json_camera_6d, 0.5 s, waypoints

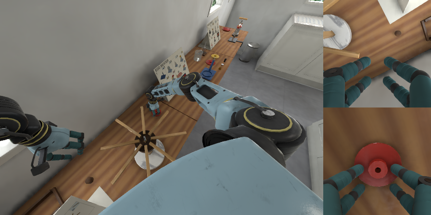R -60 34 858, 0 58 81, 48 71 -51, 41, tips 18 -29 131, 19 29 131, -19 29 131, -19 -29 131. L -310 148 381, 0 58 81, -92 32 -23, 20, tips 19 18 131, 19 -18 131, -19 -18 131, -19 18 131. Base. Camera 738, 0 -58 -81
{"right": {"position": [-0.060, 0.034, 0.858], "rotation": [0.875, -0.395, 0.281, 0.485, 0.711, -0.509], "gripper": 0.041, "thumb": [0.018, -0.029, 0.131], "index": [0.019, 0.029, 0.131], "middle": [-0.019, 0.029, 0.131], "ring": [-0.019, -0.029, 0.131]}, "left": {"position": [-0.310, 0.148, 0.381], "rotation": [0.395, 0.747, -0.535, -0.919, 0.319, -0.232], "gripper": 0.020, "thumb": [0.019, 0.018, 0.131], "index": [0.019, -0.018, 0.131], "middle": [-0.019, -0.018, 0.131], "ring": [-0.019, 0.018, 0.131]}, "base": [0.000, 0.000, 0.000]}

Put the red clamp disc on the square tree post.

{"right": {"position": [-0.059, 0.034, 0.858], "rotation": [0.875, -0.395, 0.281, 0.485, 0.711, -0.509], "gripper": 0.009, "thumb": [0.018, -0.015, 0.129], "index": [0.019, 0.010, 0.127], "middle": [-0.019, 0.010, 0.127], "ring": [-0.019, -0.010, 0.127]}, "left": {"position": [-0.310, 0.148, 0.381], "rotation": [0.395, 0.747, -0.535, -0.919, 0.319, -0.232], "gripper": 0.020, "thumb": [0.019, 0.018, 0.131], "index": [0.019, -0.017, 0.131], "middle": [-0.019, -0.018, 0.131], "ring": [-0.019, 0.017, 0.131]}, "base": [0.000, 0.000, 0.000]}
